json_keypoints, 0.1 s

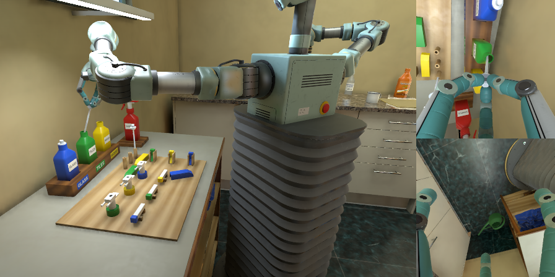R 306 -388 312, 0 0 -100, 0 100 0, 142, tips 0 -82 147, 71 41 147, -71 41 147. L 403 618 286, 18 27 -95, -3 96 27, 7, tips 0 11 146, 10 -5 146, -11 -5 146. Base. Camera -569 703 494, 80 -48 -36, -51 -86 2
{"right": {"points": [305.8, -387.8, 432.0, 305.7, -468.7, 311.9, 305.9, -306.6, 312.1], "thumb": [0.0, -81.8, 146.7], "index": [70.7, 40.8, 146.7], "middle": [-70.7, 40.8, 146.7]}, "left": {"points": [381.3, 586.0, 399.0, 403.1, 631.1, 289.2, 403.9, 605.5, 282.0], "thumb": [0.0, 10.8, 146.2], "index": [9.9, -5.0, 146.2], "middle": [-10.7, -5.4, 145.8]}, "base": [0.0, 0.0, 0.000]}

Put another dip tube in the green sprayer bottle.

{"right": {"points": [306.2, -387.7, 431.8, 306.0, -468.6, 311.7, 306.2, -306.5, 312.0]}, "left": {"points": [411.6, 623.5, 389.9, 421.0, 649.5, 272.7, 421.2, 629.7, 270.0], "thumb": [0.0, 0.5, 140.8], "index": [-2.2, 2.6, 139.2], "middle": [0.5, 1.3, 139.6]}, "base": [-0.1, 0.2, 0.000]}
